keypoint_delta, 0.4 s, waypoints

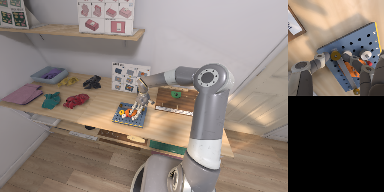R -9 686 504, -3 100 -2, -66 -4 -75, 35, tips 0 -30 176, 30 123 159, 0 28 178, -30 123 159. Base. Camera 758, 0 72 69, 100 0 0

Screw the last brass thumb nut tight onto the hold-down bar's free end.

R497501501474499500539500496t500506500i500502498m500493500r500502498 B500500500
